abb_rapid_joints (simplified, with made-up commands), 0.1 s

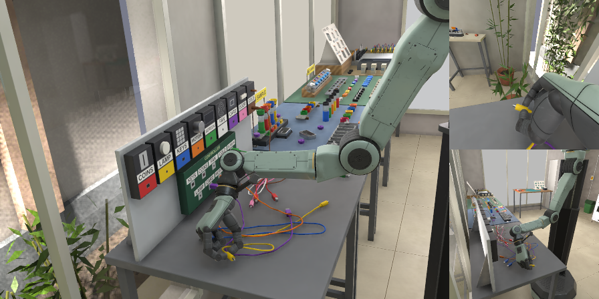R joints 34 18 70 46 -83 -42, 583 -121 883, -13 48 -87, 97 26 0, 0, tips 22 41 128, 25 67 130, 8 54 76, -13 52 67. Torso joints 781. Base. Camera 825 767 1550, -26 -89 -36, -95 31 -8
MoveAbsJ [33.8,18.2,69.8,46.2,-83.0,-42.2], v10, fine, tool0;
g_MoveTo 0.4;
Set_thumb [22.4,41.0,127.7];
Set_index [24.6,67.0,130.3];
Set_middle [8.4,54.0,75.6];
Set_ring [-13.4,51.8,66.8];
Set_torso [781.0];
Set_base [0.0,0.0,0.0];

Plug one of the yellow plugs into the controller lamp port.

MoveAbsJ [34.5,17.2,71.5,46.0,-82.2,-40.3], v80, fine, tool0;
g_MoveTo 0.0;
Set_thumb [24.2,49.1,124.7];
Set_index [26.0,59.1,125.4];
Set_middle [8.5,54.0,75.6];
Set_ring [-13.4,51.9,66.7];
Set_base [-0.1,0.0,0.0];
